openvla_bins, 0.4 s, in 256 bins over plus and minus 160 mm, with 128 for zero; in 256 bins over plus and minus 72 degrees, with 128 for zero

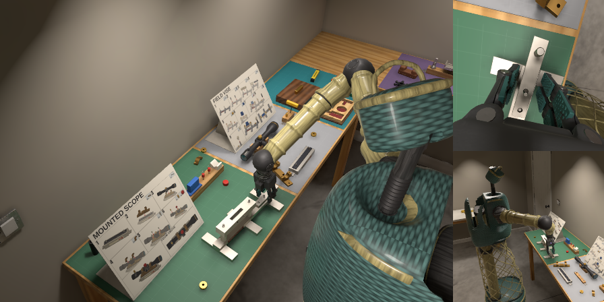R 171 185 1733, 12 64 76, 77 43 -47, 44. Base. Camera 1347, 1 -75 -66

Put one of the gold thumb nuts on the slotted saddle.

128 125 125 128 128 128 100 128 128 128
